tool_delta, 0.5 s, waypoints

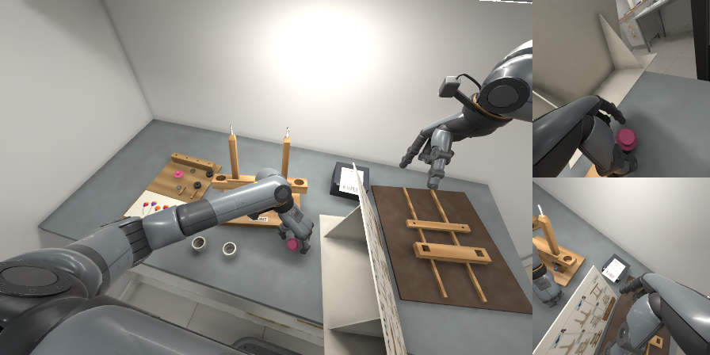R 320 349 318, -21 88 -42, 20 46 87, 70, tips 17 -13 122, 29 103 124, 6 44 75, -13 40 67. L 86 659 309, -1 100 -4, -84 1 54, 36, tips 17 -11 124, 27 -82 125, 6 -44 75, -13 -40 67. Base. Head 17 49. Camera 684, 0 75 66, 100 0 0

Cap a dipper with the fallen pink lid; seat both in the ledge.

R500500500500500500499t500500500i501502499m500500500r500500499 L499501507500500500501t500500500i500500500m500500500r500500500 B500500500
